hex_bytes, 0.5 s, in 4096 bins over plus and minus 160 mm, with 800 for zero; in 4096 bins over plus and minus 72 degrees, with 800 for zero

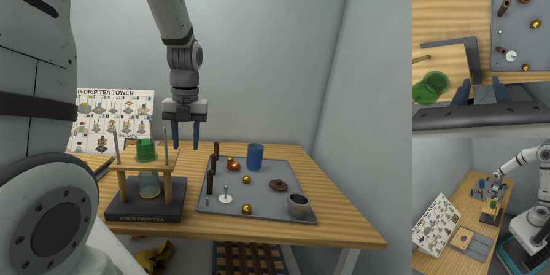R -51 225 520, -1 100 0, 100 1 -6, 43. Base. Camera 414, 1 37 93, 100 -2 0

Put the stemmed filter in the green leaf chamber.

868C5AB928017F5837BEA800800800
